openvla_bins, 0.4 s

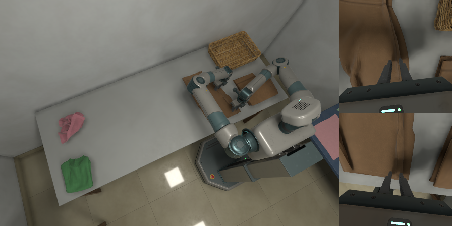R 529 -30 1587, 1 40 92, 90 -39 16, 25. L 403 -208 1645, -2 33 94, 80 -56 22, 25. Base. Camera 1519, 3 -33 -94

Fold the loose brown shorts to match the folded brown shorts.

130 133 136 131 125 125 50 129 131 137 129 126 127 49 128 128 128
